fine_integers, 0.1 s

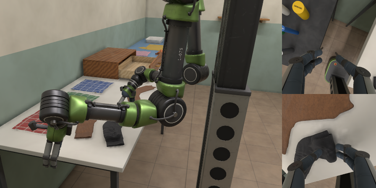R 377 -234 47, 16 23 -96, -54 -80 -28, 35, tips 0 -27 146, 12 25 147, -12 26 147. L 433 373 150, 20 6 -98, 26 -97 0, 34, tips 0 26 145, 12 -25 147, -12 -25 147. Base. Camera 21 938 642, 20 -91 -37, -97 -23 3
37674,-23380,4680,-27430,8368,-1206,3504,0,-2653,14573,1152,2547,14658,-1151,2575,14672,43345,37315,15004,-30689,-4044,-3264,3380,0,2602,14542,1151,-2511,14673,-1151,-2465,14664,0,0,0

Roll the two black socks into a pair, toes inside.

38294,-22484,6257,-28026,8552,-939,3480,0,-2644,14567,1151,2486,14658,-1152,2541,14667,43332,37315,15008,-30694,-4046,-3265,3404,0,2594,14546,1152,-2495,14679,-1152,-2493,14668,-5,-6,0
